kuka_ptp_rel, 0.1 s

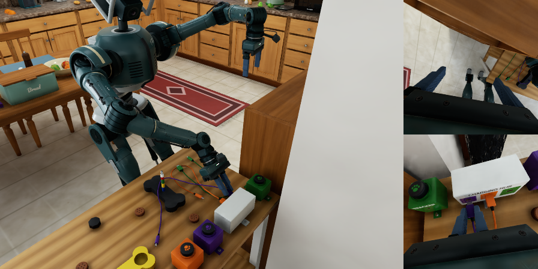R joints 82 28 -116 79 -140 51 92, 631 -183 45, 64 -11 -76, -17 -99 0, 17. L joints 118 34 -103 76 -69 98 -139, 526 207 364, 0 0 -100, 0 -100 0, 110. Torso joints 388. Base. Camera 951 -886 820, -43 70 -56, 85 52 0

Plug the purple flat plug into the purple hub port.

R: PTP_REL {A1 -0.07, A2 -0.34, A3 0.12, A4 -0.97, A5 0.54, A6 -0.43, A7 -0.68}
R: GRIP(0.0)
L: PTP_REL {A1 -0.06, A2 -0.10, A3 -0.02, A4 -0.17, A5 -0.01, A6 0.00, A7 -0.07}
